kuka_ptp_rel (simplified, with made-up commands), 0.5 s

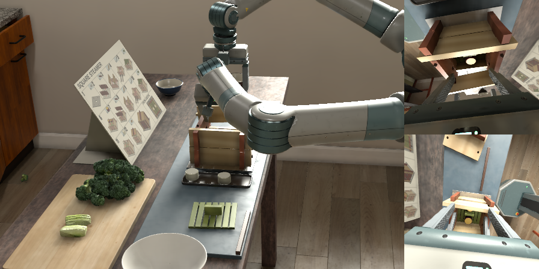R joints 120 17 -116 83 -60 78 147, 653 -70 173, 0 0 -100, -100 0 0, 100. L joints 94 29 -89 91 113 -60 -33, 652 -19 130, 0 -62 -79, 100 0 0, 103. Torso joints 625. Base. Camera 303 1793 976, 20 -88 -44, -98 -20 -5

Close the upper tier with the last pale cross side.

R: PTP_REL {A1 -0.77, A2 0.08, A3 -0.38, A4 0.51, A5 -0.65, A6 -0.95, A7 0.32}
L: PTP_REL {A1 -0.07, A2 -0.04, A3 0.01, A4 -0.10, A5 0.01, A6 -0.02, A7 -0.07}
L: GRIP(106.6)
